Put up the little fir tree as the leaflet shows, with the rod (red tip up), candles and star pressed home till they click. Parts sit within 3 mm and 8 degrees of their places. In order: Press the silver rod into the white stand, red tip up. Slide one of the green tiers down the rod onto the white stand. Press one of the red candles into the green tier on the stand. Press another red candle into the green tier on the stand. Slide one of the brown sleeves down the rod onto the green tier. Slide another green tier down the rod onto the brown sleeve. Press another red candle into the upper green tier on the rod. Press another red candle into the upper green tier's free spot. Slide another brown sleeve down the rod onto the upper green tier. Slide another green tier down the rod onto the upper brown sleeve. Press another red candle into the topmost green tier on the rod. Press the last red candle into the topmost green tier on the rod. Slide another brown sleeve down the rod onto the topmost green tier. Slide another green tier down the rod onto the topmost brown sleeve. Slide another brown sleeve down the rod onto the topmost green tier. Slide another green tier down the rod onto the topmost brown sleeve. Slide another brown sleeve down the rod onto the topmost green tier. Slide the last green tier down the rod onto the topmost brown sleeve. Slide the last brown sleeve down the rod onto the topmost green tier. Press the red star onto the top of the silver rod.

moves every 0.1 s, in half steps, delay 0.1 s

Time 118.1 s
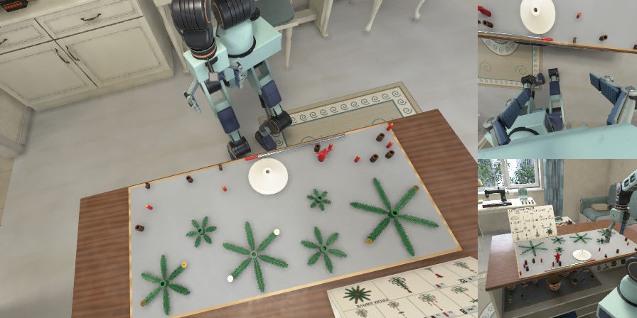C564 R464651372500600499417500445138e469545452

hold
B500500495
B501499482
B502499465
B503498450
B503498439
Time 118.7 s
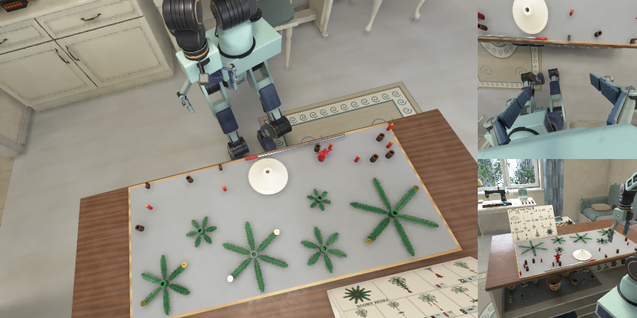C564 R458651372500600499413500451138e469545452

B504497434
B504498435
B503498441
B502498452
B502499468
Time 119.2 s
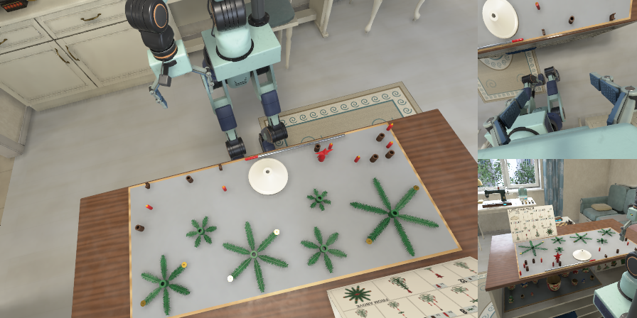C564 R436651375500600499404500473138e466545450

B501500486
hold
hold
hold
hold
hold
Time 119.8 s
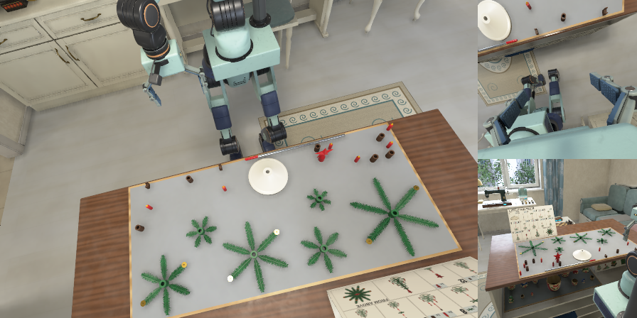C564 R434651376500600499403500476138e466545450

R509502498503508500460
R519506497507516502460
R535510495513524503460
R548514492514530501460
R555520488516532500460
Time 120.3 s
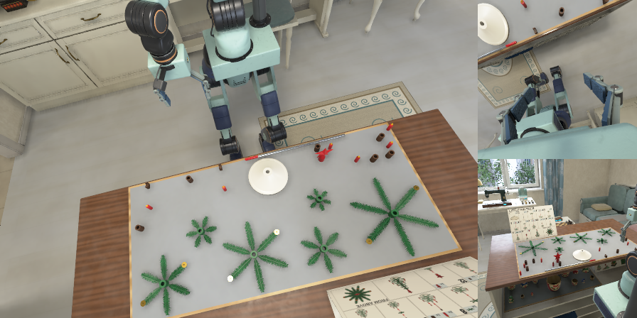C564 R440652375499600506401500489111e467545446

R559522490516534500460
R561522489516534500460
R564520489516532497460
R564522489515532496470
R565522488515532496500
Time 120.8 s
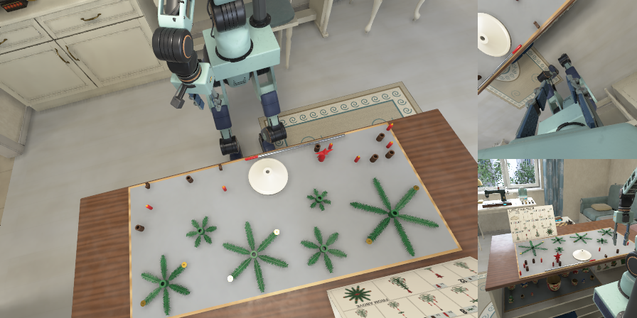C564 R456658372504598521402500520038e471547433

R568524488513534494500
R567524486513534494500
R567526486514534491500
R569526487515532490500
R569526487512532490500
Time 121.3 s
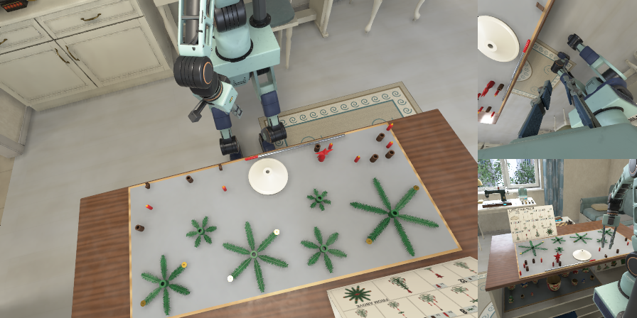C564 R475665369517594531413500550030e476550420

R570528484512532490500
R571528482511534488500
R571528482511534488500
R571528485510532487500
R570530484508532485500
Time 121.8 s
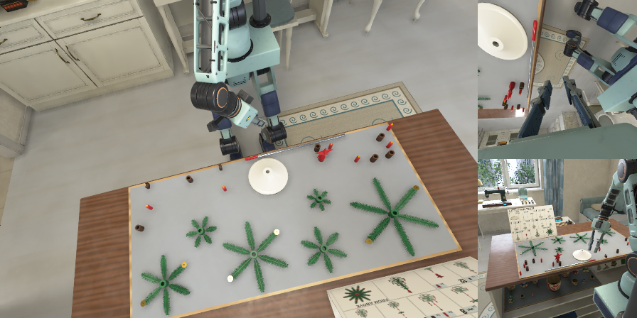C564 R494672364536587534432499574030e480556408

R568530482508534485500
R568530482508534485500
R570534481506534485500
R568540482506534485500
R563548484504534483500
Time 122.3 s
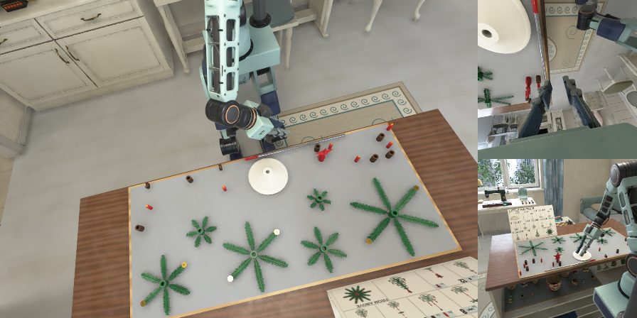C564 R513681360557578527458499591030e482561400

R554556484503532485500
R535554489501524489500e507530465
R517544496499514493500e505524472
R507524499
hold
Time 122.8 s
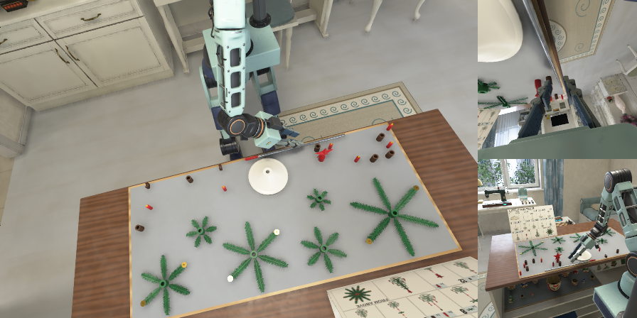C564 R524694357569571516477500597030e484569390

hold
hold
hold
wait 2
R497516500
R497532500
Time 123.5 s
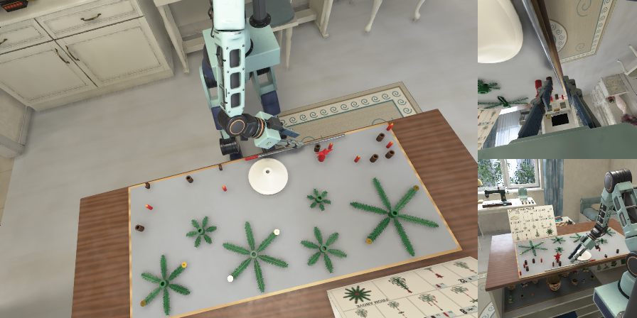C564 R524694357569571516477500597030e483569390

R500540500
R500538500500502500500
R500532500
R499524498
R500514500
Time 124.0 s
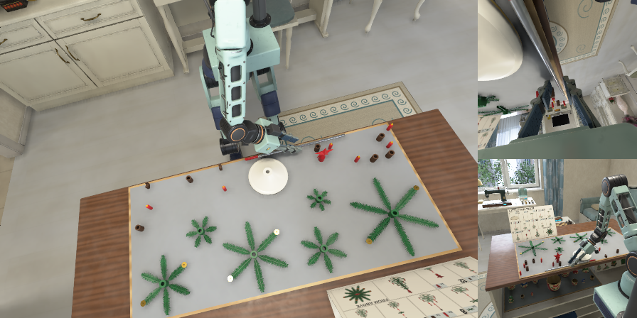C564 R524704357569570515478500598030e483575384

hold
hold
R500502500501500502470
hold
hold
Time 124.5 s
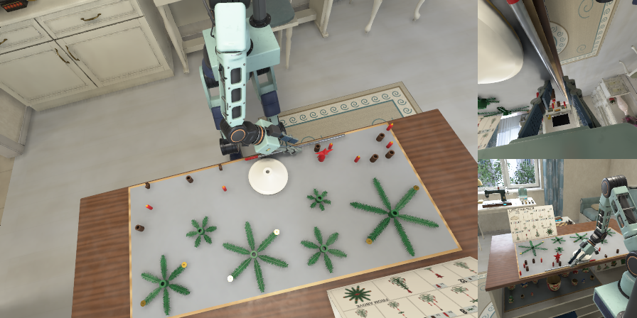C564 R524704356569571515478500598027e483576383

hold
hold
hold
hold
hold
R500482500500498503500
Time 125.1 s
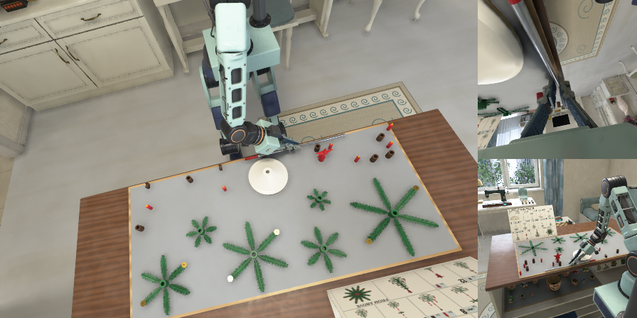C564 R524705357569571515478500598009e483576383

R499460498498498507500
R492432494494496518500
R487418490493494526500
R483418486493492532500
R480422483491490533500
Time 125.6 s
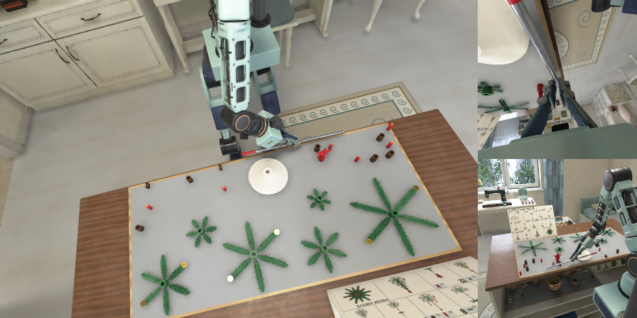C564 R522692356560579515476501597009e486565395

R481430480491492533500
R479434478490492535500
R480438475488492536500
R478440474488494536500
R478442474490496535500
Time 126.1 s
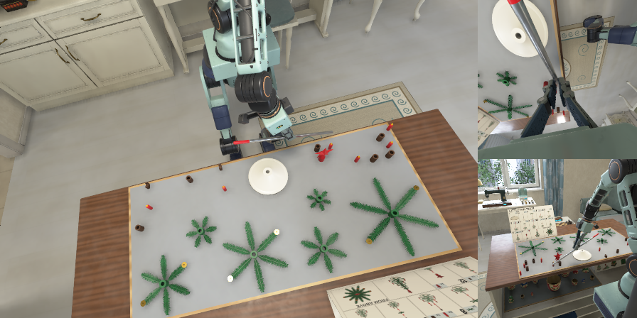C564 R517673351531595510468501595009e490555414

R480444473488496536500
R480448473488496536500
R483450473488496536500
R481456471487498534500
R481458471487498534500
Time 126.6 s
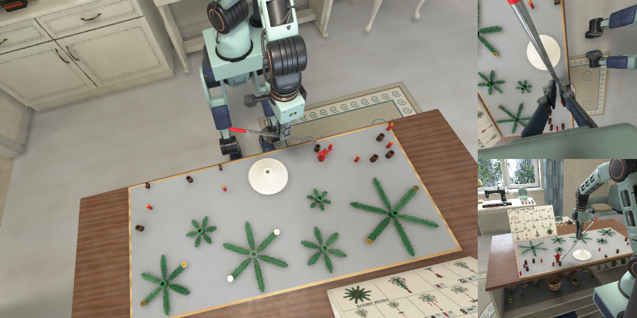C564 R511659344499600500465500593009e494553422

R482462476487498534500
R484466474487498537500
R487472475485498536500
R486476477485498536500
R486480480487498534500
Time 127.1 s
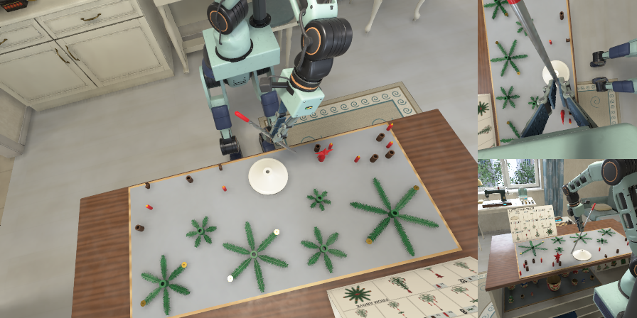C564 R506649337467594487463500593009e502555424

R489488481487498534500
R490498482487498534500
R491506486486498533500
R495514491489498525500
R498520494493498516500
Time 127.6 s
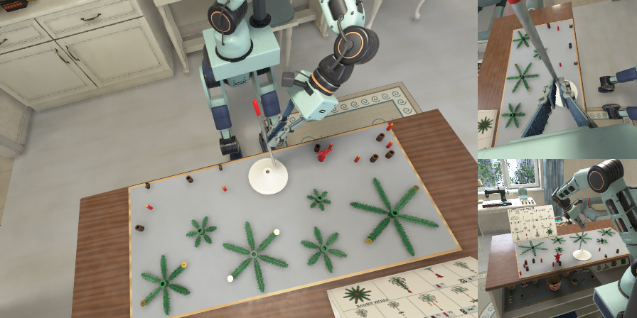C564 R503647332440577475462500592009e514560424

R499514498496500508500
hold
hold
hold
hold
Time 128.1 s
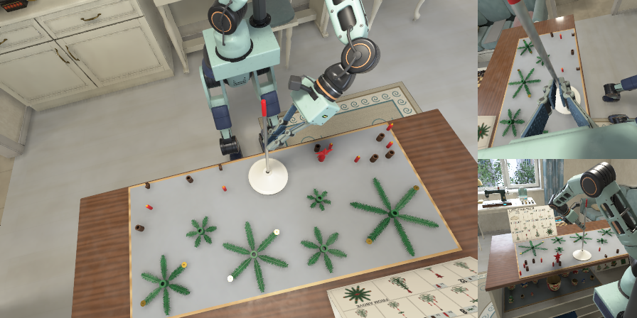C564 R503650331435571473461500592009e519563424

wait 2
R501508502498500501500
R504518505497500503500
R504524505
R501528502
R500532500
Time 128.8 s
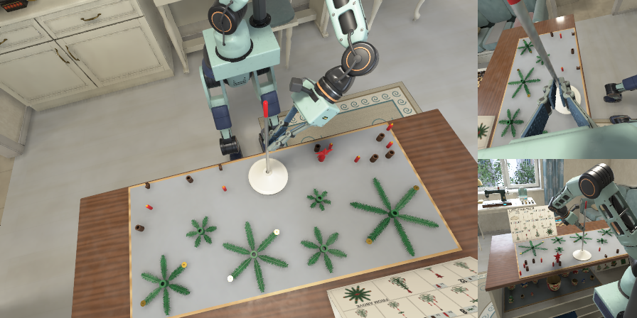C564 R504653332434570472462501592009e520564424

R500534500
R501532502
R500530500
R501522502
hold
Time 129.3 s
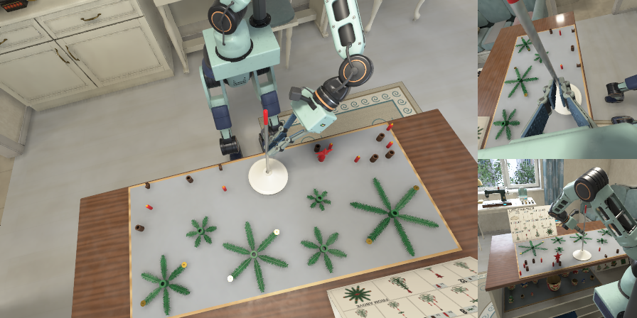C564 R503660332433569471462501592009e524568422

hold
hold
R504506502
R504496502
hold
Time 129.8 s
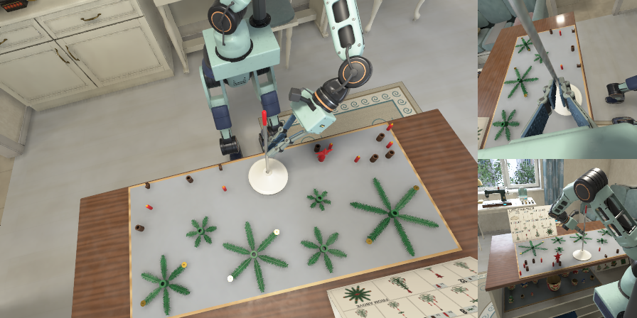C564 R503661332433569471462501592009e524568422

R504496502
hold
hold
R503498500
R500500500500500500521
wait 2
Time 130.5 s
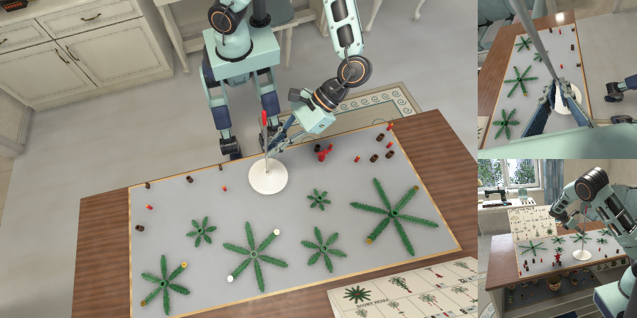C564 R503660332434570472462501592015e523567422

hold
R503500500500498500507
R524494504500494500500
R549490506500490500500
R578498497502482499500
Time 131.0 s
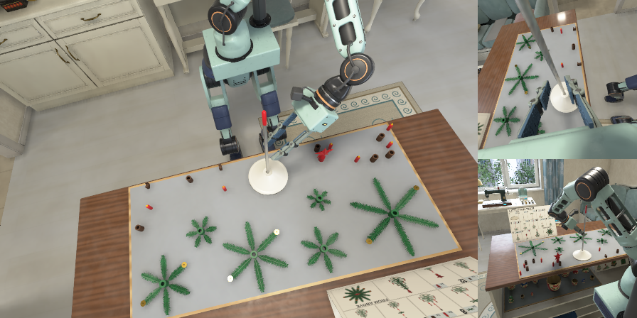C564 R506660332435570470459501591038e523567423

R597510485503476497500
R606522474503470497500
R605530470503468497500
R598534468503468495500
R597536463503468495500
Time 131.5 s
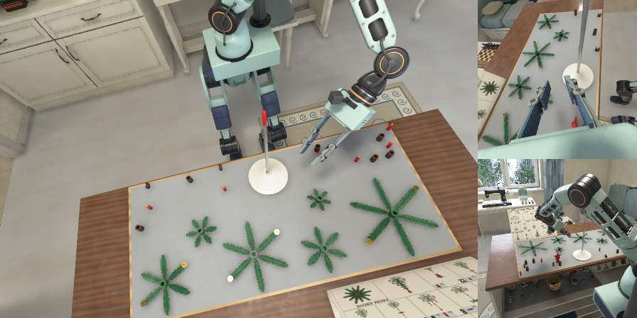C564 R532664327445572457438499578038e529572423

R597538461503468495500
R599540462505468496500
R597540463506468495500
R597538463506468495500
R597538461503468495500
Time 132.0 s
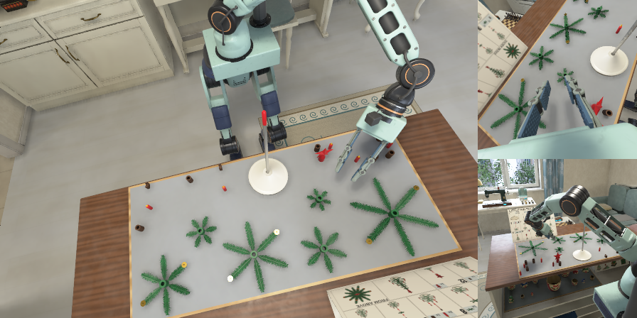C564 R559674318462576448418499558038e536582417

R597540461503466495500
R597542461506466495500
R593544459507466496500
R588548456506466495500
R581550456505468496500
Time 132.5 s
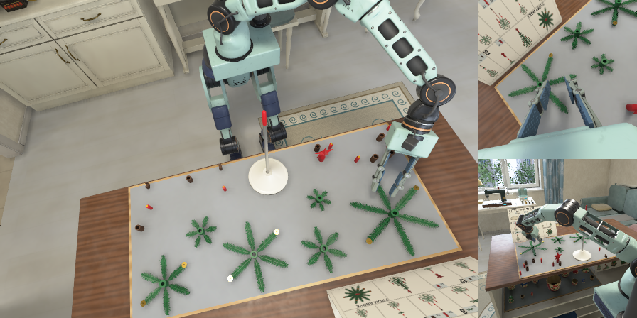C564 R585685307480580444405499531038e540597407

R553544461503476497500
R527536470503484497500
R509518482
R502506493499496498500
R502500499
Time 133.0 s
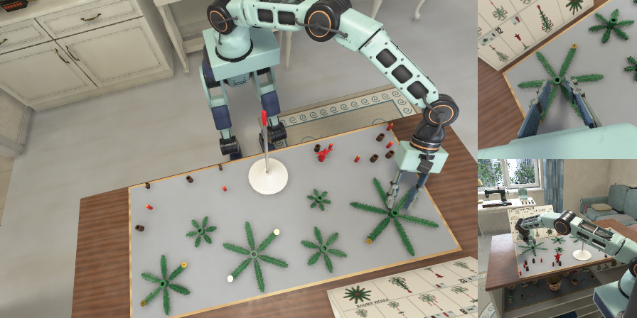C564 R595694300490582444401500516038e541612397

hold
hold
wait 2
R497516487
R494530477
R492536475
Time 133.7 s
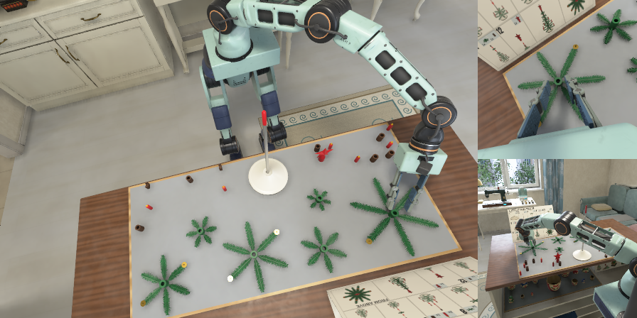C564 R595696298491582443401500516038e541613397

R496528480
R498516488
hold
R500500500
R500500500500500500463
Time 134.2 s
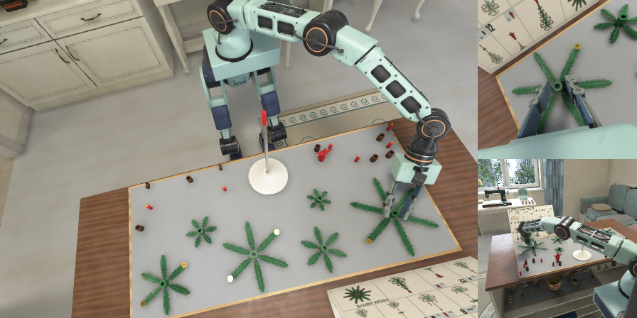C564 R594701295491582443401500516038e540621394

hold
hold
hold
hold
hold
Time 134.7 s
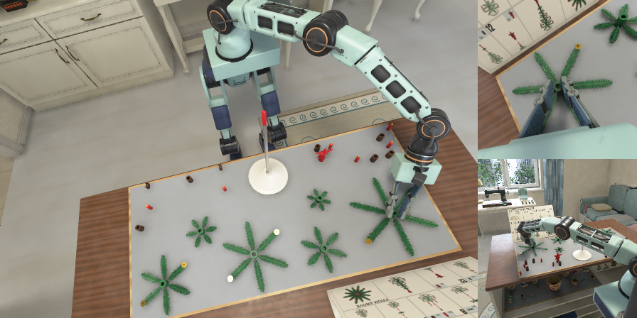C564 R594701295491582443401500516021e540621394

hold
hold
R497476503
R493450504500502500500
R481420508500506500500
R466410513500508500500
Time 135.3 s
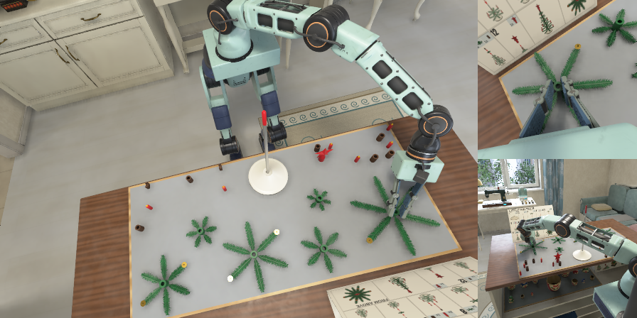C564 R593696295491582443401500516021e540616394

R459400516500508500500
R457404520503510500500
R454408520501510502500
R451408520501510502500
R450406521500510500500
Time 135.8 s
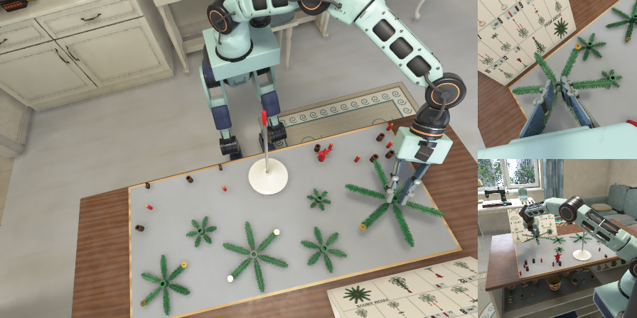C564 R581669300486582444403500524021e532589403

R450408521500510500500
R448410522501510502500
R448410522501510502500
R447410521501510502500
R448412522501510502500
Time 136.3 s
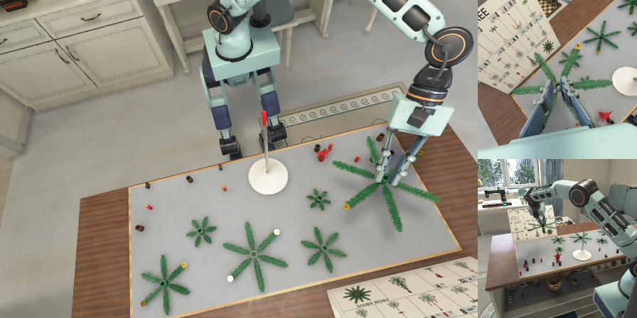C564 R569646305483582445405501531021e524575409

R448414522501510502500
R447412523501508502500
R444414523500510500500
R441416523500512500500
R441416523501512502500
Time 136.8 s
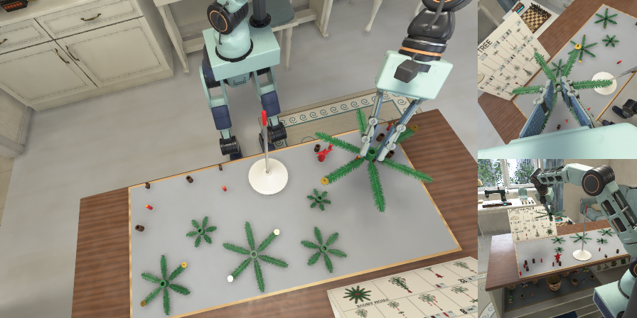C564 R554622311478582447408501539021e514563416

R440416524501514502500
R437420524500516500500
R431426523498518501500
R421444527500520503500
R411462530501520502500
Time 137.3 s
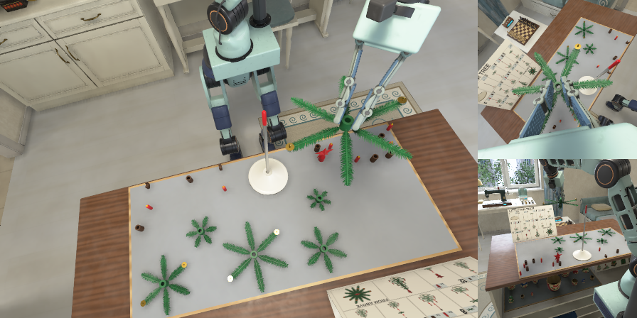C564 R536600318471582450414501551021e505556422

R403480534500516500500
R400496536500512500500
R404508538501508502500
R410512536501506502500
R431512526
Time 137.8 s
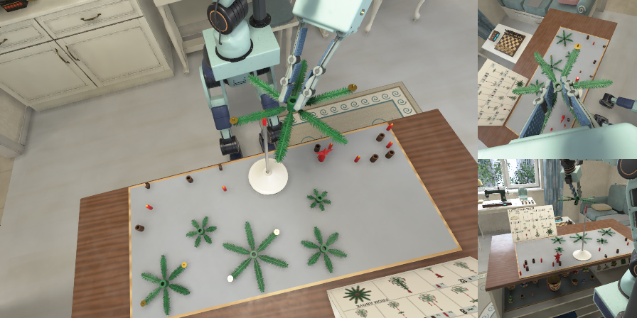C564 R511596327465582454421501562021e489549433

R453510518
R478506508
hold
hold
hold
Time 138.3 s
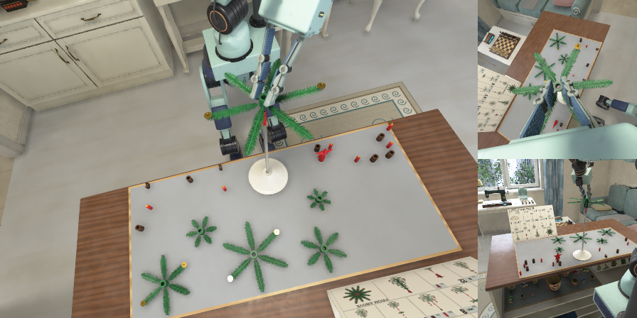C564 R500598331464582455422500563021e481546438

hold
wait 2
R497514500
R493528498
R493530498
R499526498
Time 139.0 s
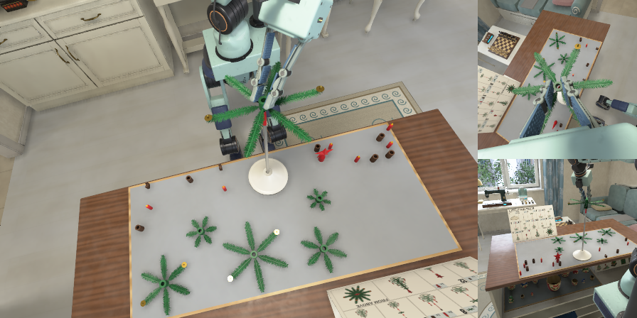C564 R499601331464582455422500563021e481546438

R500532500
R500544500
R500568500
R498590501
R498604501
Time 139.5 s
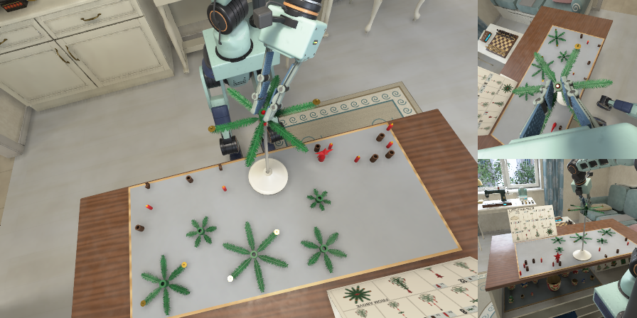C564 R499613331464582455422500563021e482547438

R498606501
R498608501502500499500
R498606501
R498610501
R498608501
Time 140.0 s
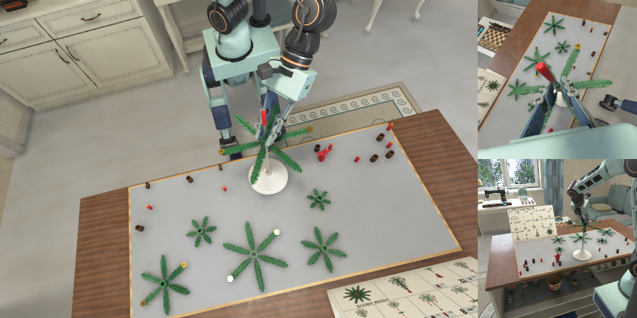C564 R499642330464582455422500563021e488548433

R498608501
R497608500
R497606503
R497604503
R496596501
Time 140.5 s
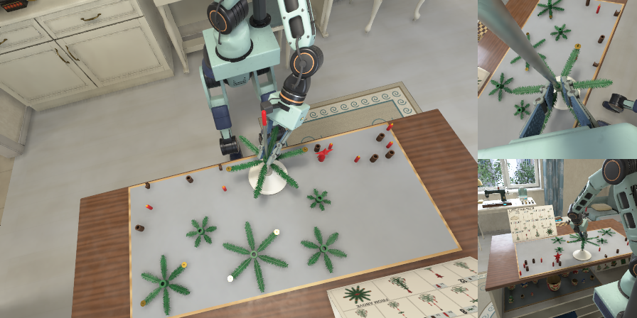C564 R499671330464582455422500563021e501555422

R496582501
R496556501
R496534501
R496516501
hold
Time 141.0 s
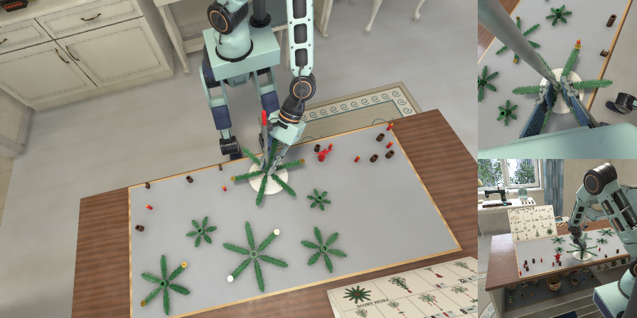C564 R499690330465582455422501563021e514564415

hold
R498500501
R500500500500500500516
hold
hold
hold
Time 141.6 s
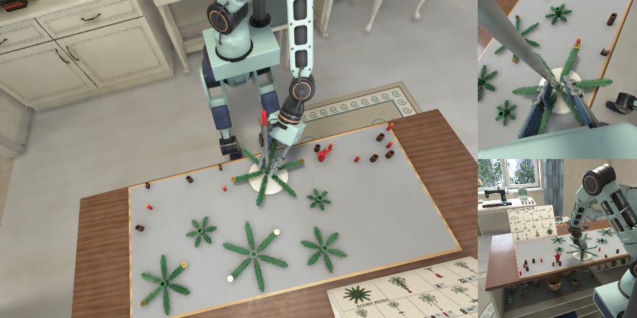C564 R499691331465582455422501563037e514564415

R503498500500500500489
R517488512500498500500
R538474523502496499500
R563466528504490499500
R585464528506486498500
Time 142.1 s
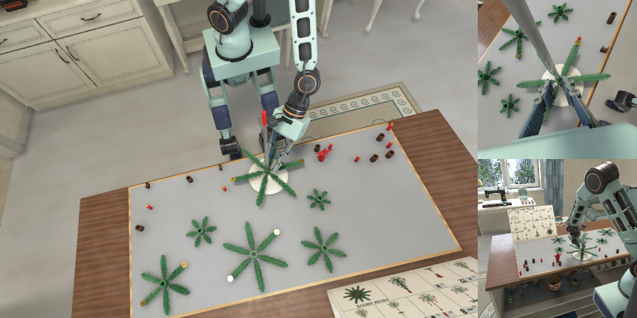C564 R505687334466583455421500561026e513562418

R596468524506484498500
R602470519506484495500
R603476518509484495500
R604480515509484495500
R607484515509482495500
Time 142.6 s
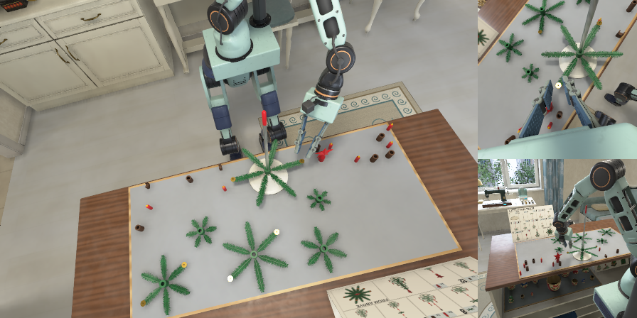C564 R531679340476586456412500548026e510559423

R606490518509482495500
R603496518509484495500
R606502521511484494500
R604510522512486495500
R603516524512486495500
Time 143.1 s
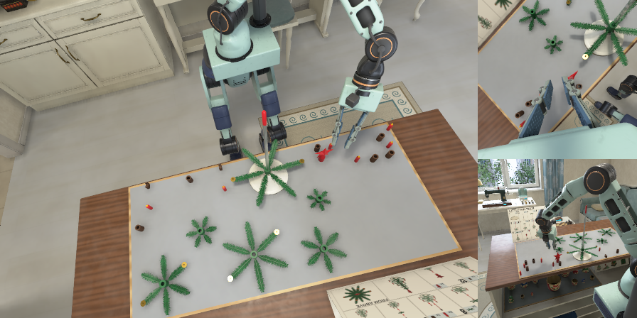C564 R560677346486591461406500534026e515562421

R603522524512486495500
R603524524512484495500
R602526522509484495500
R602530522507484496500
R598536520507484496500
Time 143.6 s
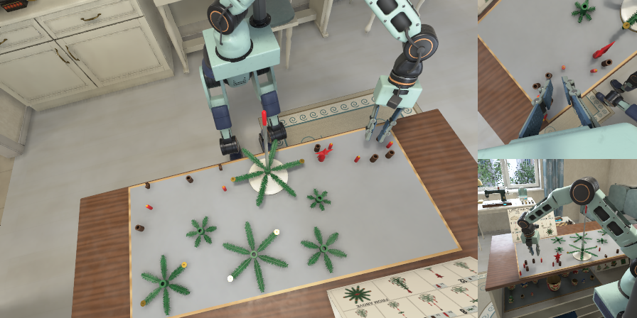C564 R590684353493595470402499520026e529576415

R589542517509484498500
R562540506506488498500
R534534500503492497500
R513520500
hold
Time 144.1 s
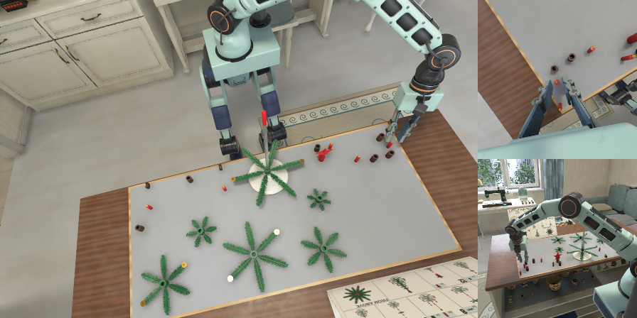C564 R604693355496597474401499511026e537588411

R500500500
hold
hold
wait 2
R501518494
R499536490
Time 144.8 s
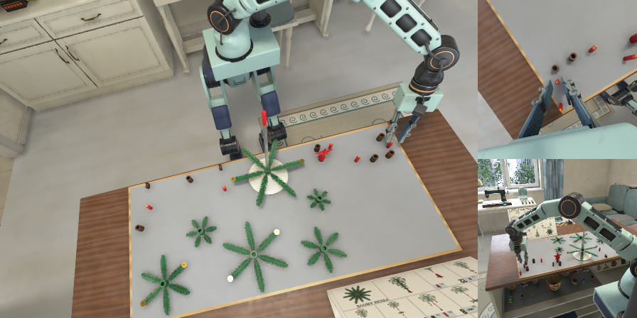C564 R605693355497596474401500510026e537588411

R499540490
R501530492
R501518494
hold
hold
